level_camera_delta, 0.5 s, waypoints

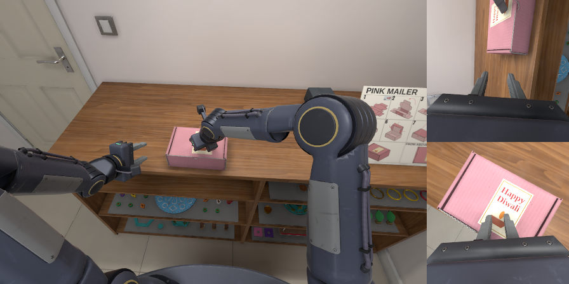R -42 594 518, -23 88 41, 87 0 50, 24. L -241 546 448, 32 51 80, -5 85 -52, 40. Base. Camera 684, 0 74 67, 100 0 0

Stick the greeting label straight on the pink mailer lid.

R499491501500499500501 L501500500 B500500500
